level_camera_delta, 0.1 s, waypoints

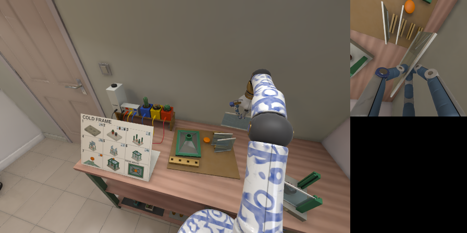R 378 476 575, 4 98 17, 29 -17 94, 0, tips 0 -10 146, 5 4 146, -5 4 146. Base. Camera 722, 0 64 77, 100 0 0

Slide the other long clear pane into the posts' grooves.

R519489476499504501536t500528481i469481468m532481468 B500501500
